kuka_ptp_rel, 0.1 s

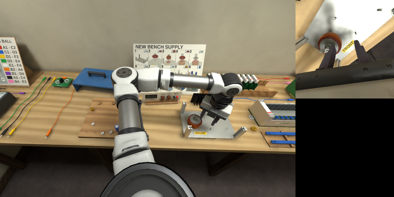R joints -18 91 90 115 89 90 -61, 584 -285 83, 0 0 -100, -59 -81 0, 46. Torso joints 668. Base. Head 0 48. Camera 249 0 608, 67 0 -74, 0 -100 0

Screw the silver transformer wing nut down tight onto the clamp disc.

PTP_REL {A1 -1.44, A2 -0.21, A3 -0.14, A4 1.31, A5 0.10, A6 0.22, A7 0.13}
GRIP(46.1)
